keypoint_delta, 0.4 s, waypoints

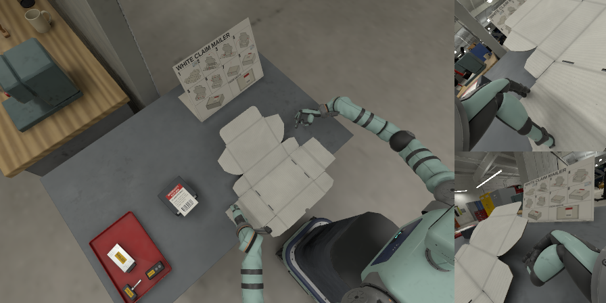R 321 1020 517, -54 50 -68, -79 -2 61, 0, tips 17 37 68, 15 40 104, 5 37 62. L 58 1074 123, 9 99 10, 53 4 -85, 81, tips 13 12 103, 18 -89 104, 4 -88 104. Base. Camera 1887, 0 93 36, 100 0 0

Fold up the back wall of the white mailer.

R437528518465454501468453504t501501500i500500501m500500500 L498518500505498498505502499t500498500i500500500m499495502
